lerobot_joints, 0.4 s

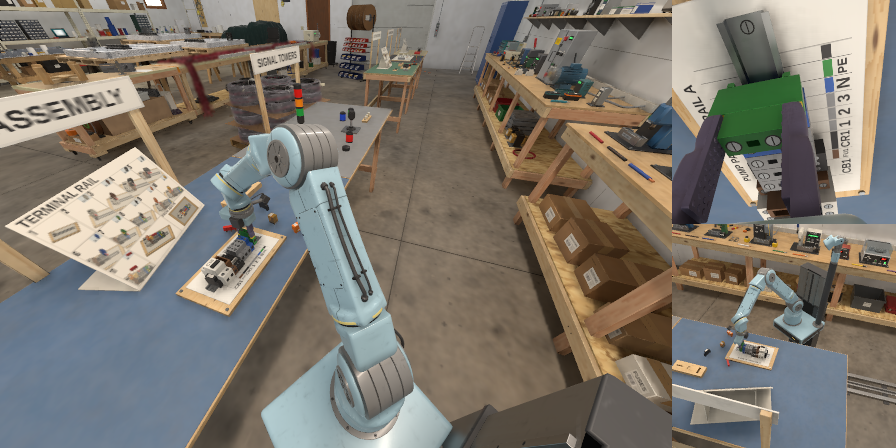R joints 14 36 24 94 -35 64 -121, 597 25 942, 0 0 -100, -86 -52 0, 35. Torso joints 472. Base. Camera 5 133 1465, 58 -46 -67, -62 -78 0
{"j1.pos": 13.6, "j2.pos": 35.5, "j3.pos": 24.4, "j4.pos": 93.9, "j5.pos": -34.7, "j6.pos": 63.6, "j7.pos": -121.2, "grip.pos": 49, "t1.pos": 471.6, "forward.pos": 0.0, "left.pos": 0.0, "turn_left.pos": 0.0}

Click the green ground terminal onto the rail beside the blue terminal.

{"j1.pos": 13.2, "j2.pos": 36.0, "j3.pos": 24.3, "j4.pos": 95.1, "j5.pos": -34.5, "j6.pos": 61.6, "j7.pos": -119.8, "grip.pos": 0, "t1.pos": 471.6, "forward.pos": 0.0, "left.pos": 0.0, "turn_left.pos": 0.0}
